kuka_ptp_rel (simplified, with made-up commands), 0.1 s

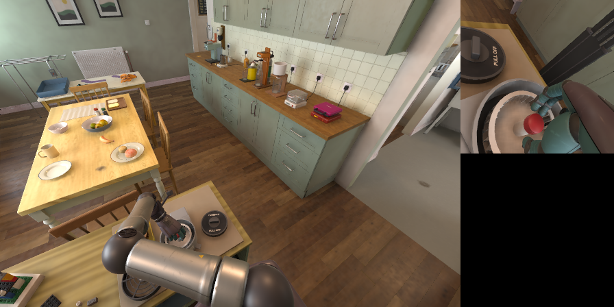R joints -45 91 -52 60 -133 -87 -33, 512 130 882, 0 1 -100, -86 -51 -1, 41, tips 15 19 124, 24 75 125, 7 75 125, -10 40 66, -21 39 60. Torso joints 870. Base. Camera 17 114 1765, 66 -38 -65, -49 -87 0

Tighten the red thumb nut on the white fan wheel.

PTP_REL {A1 -3.60, A2 -0.80, A3 -0.12, A4 4.52, A5 -2.35, A6 6.67, A7 -8.74}
GRIP(40.9)
